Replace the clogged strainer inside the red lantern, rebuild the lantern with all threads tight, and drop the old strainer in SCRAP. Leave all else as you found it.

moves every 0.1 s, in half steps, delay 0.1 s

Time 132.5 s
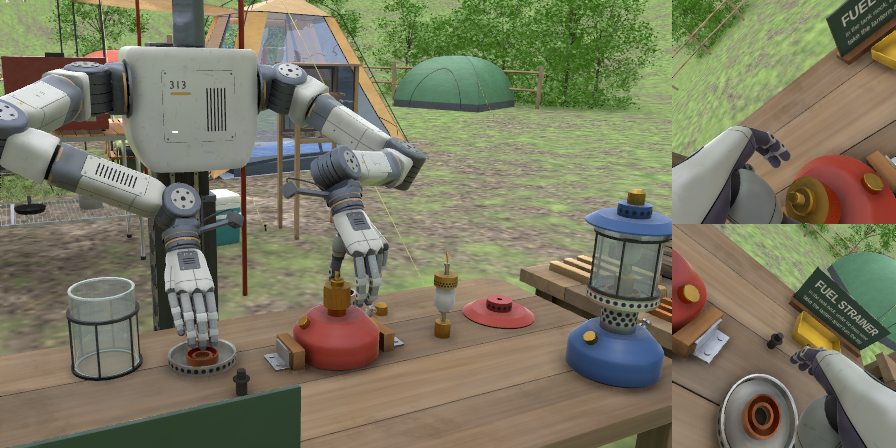C515 R446612505502600496539496408096t515472614i522621615m504621616r487622612l472618591e361532511 L512596512499600501450499587083t524513622i524415626m506415626r490460566l478461560e537556607

L504498440499486498500t489478502
L486498446499486498500t492469502
L473498455496486498500t499462502
L468498476496484498500t508459502
L467500499497484500500t518460502
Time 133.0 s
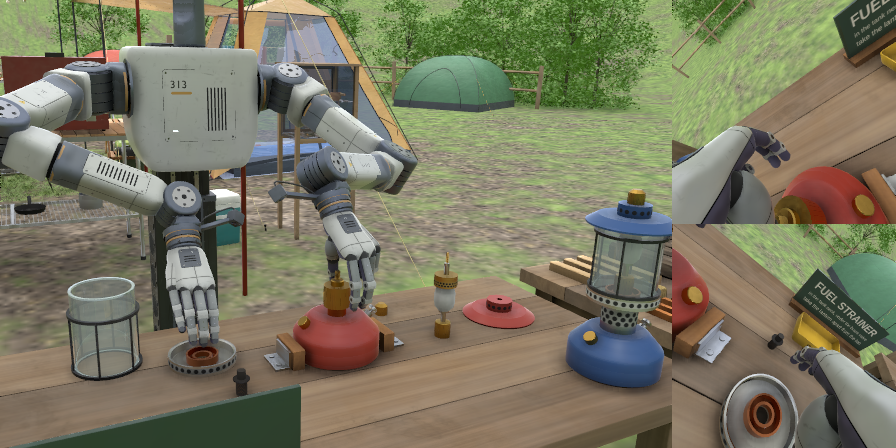C515 R446612506502600496539495408096t515472614i522621615m504621616r487622612l472618591e361532511 L506596509500600501442499582081t492510619i524415626m506415626r490460566l478461560e531558600

L484500526498486501500t523465502e508504514
L500500544498486501500t525472500
L512500538t517481498
L508498519t512487498
Lt506493500
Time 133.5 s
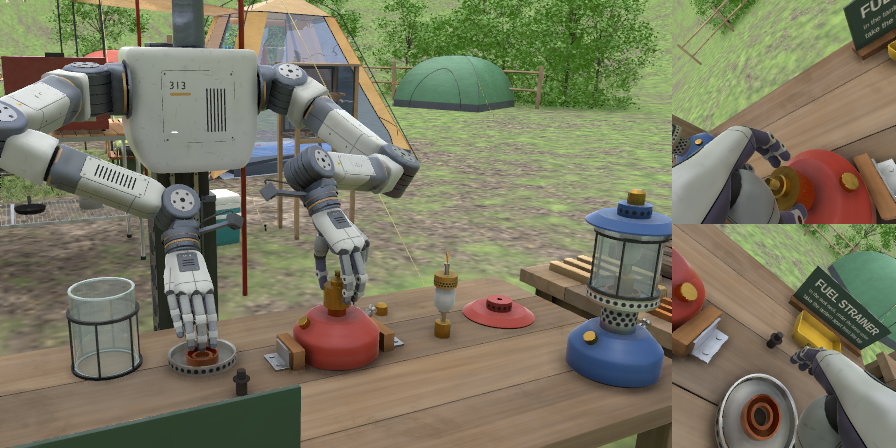C515 R446613504502600496539496408096t515472614i522621615m504621616r487622612l472618591e361532511 L504597517500600500436500577053t521482622i524415626m506415626r490460566l478461560e533559605

Lt502497501
Lt499499501
Lt498501501
Lt497502501
Lt496503501
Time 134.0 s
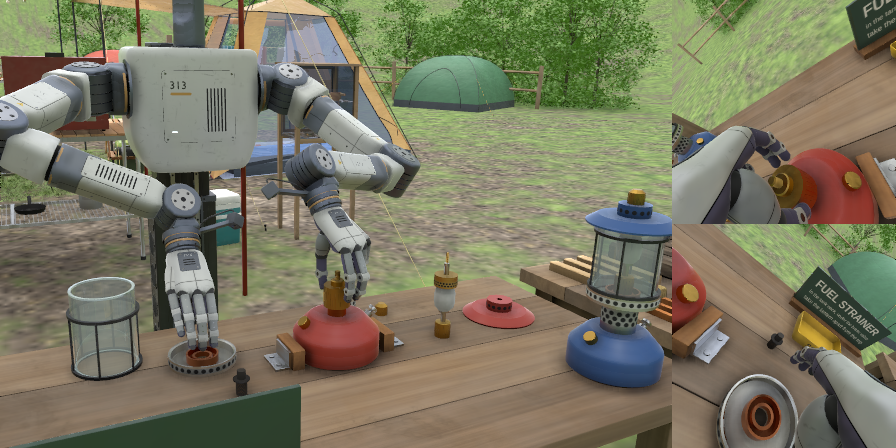C515 R446613504502600496539496408096t515472614i522621615m504621616r487622612l472618591e361532511 L504596516500600500436499576055t521485624i524415626m506415626r490460566l478461560e534559605

R500500500 Lt495498501i500504500m500505500
Lt496500500
Lt497501500i500504500m500505500
Li500505500m500505500
Li500505500m500506500
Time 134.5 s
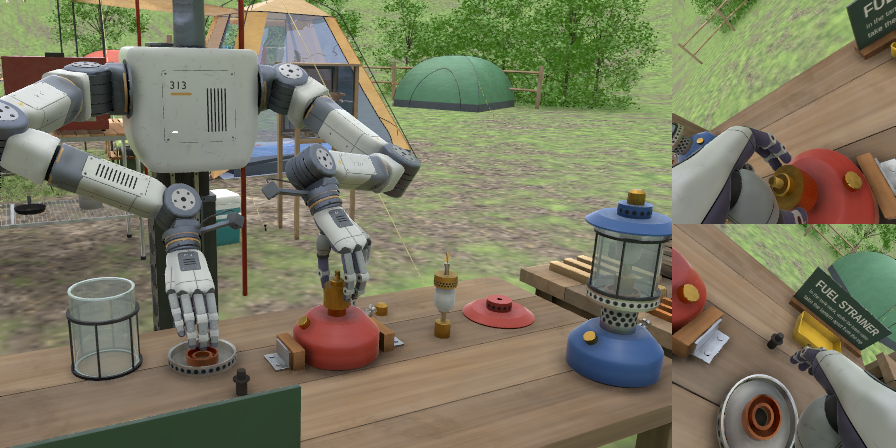C515 R446613504502600496539496408096t515472614i522621615m504621616r487622612l472618591e361532511 L504596516500600500435499576051t515486625i524420626m506421626r490460566l478461560e534559605

Li500505500m500506500
Li500506500m500506500
Li500506500m500506500
Li500506500m500501500
Lt500495500i499503500m500503499
Lt501479496i498509497m500510496r500499498l501499498
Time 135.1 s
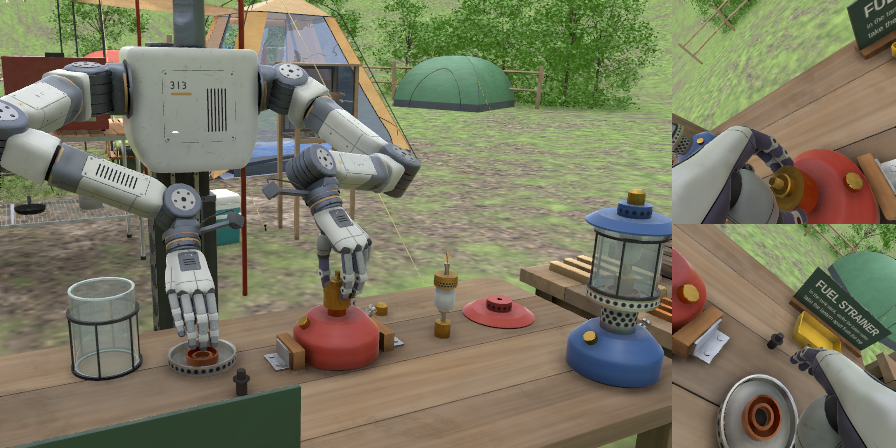C515 R446613504502600496539496408096t515472614i522621615m504621616r487622612l472618591e361532511 L505596516500600500435500576044t515486625i524428626m506427626r490460566l478461560e534559605

Lt503465490i498517495m499518493r500500497
Lt503468491m499517494r500500497l501500497
Lt502472493i498515496m499515495r500500497l500500497
L500500500500508500500r500500497
L500500500500522500500r500500497l500500498
L500500500500532500500r500500497l501499498
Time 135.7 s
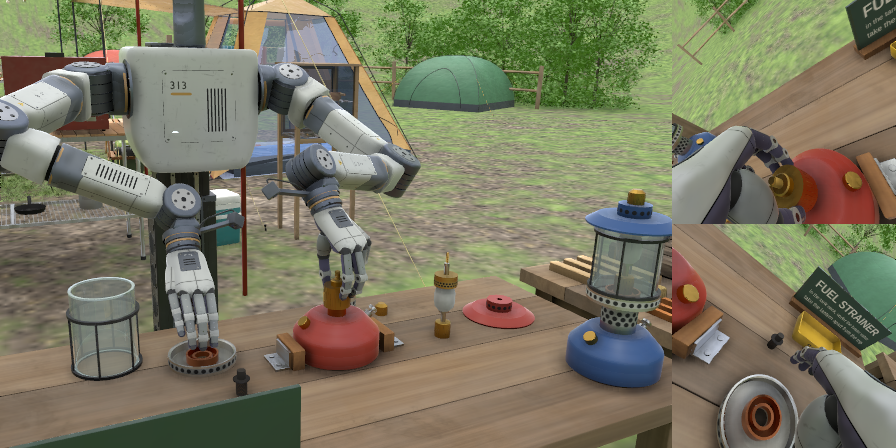C515 R446613504502600496539496408096t515472614i522621615m504621616r487622612l472618591e361532511 L504596516500600500438500579040t515483624i524428625m505428625r490460561l479460555e535559606

L500500500500538500500t501468491i498517495m501517494l501499498
L497500500498540501500t499464488i498519494m501518493r500499498l500499498
L497500500498540501500t497460486i499521493m500519492r500499498l500500498
L497500500500540500500l500499498
L496498498500540500500t495461486r499499499
